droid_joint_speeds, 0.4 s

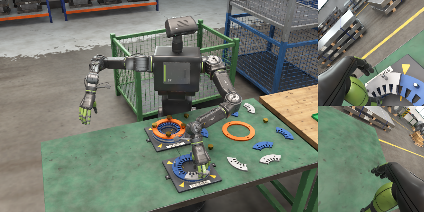R joints 112 114 -108 124 70 -62 24, 334 -484 168, 0 1 -100, 99 -17 0, 96, tips 15 -12 123, 21 106 124, 4 106 125, -13 107 122, -28 104 102. L joints 73 21 -84 70 38 -75 79, 641 131 69, 1 1 -100, -92 -38 -1, 59, tips 15 -10 124, 24 -83 126, 7 -84 126, -10 -40 66, -21 -39 59. Torso joints 444. Base. Camera 1861 49 1217, -84 -8 -53, -8 100 -1

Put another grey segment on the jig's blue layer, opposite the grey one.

[0.00, 0.00, -0.01, 0.00, -0.01, 0.01, 0.00, 0.00, 0.000, 0.000, 0.000, 0.000, 0.000, 0.000, 0.000, 0.000, 0.000, 0.000, 0.000, 0.000, 0.000, 0.000, 0.000, 0.06, 0.54, 0.05, 0.61, 0.10, -0.13, -0.03, 0.39, 0.000, 0.000, 0.000, 0.000, 0.000, 0.000, 0.000, 0.000, 0.000, 0.000, 0.000, 0.000, 0.000, 0.000, 0.000, 0.002, 0.000, 0.000, 0.000]
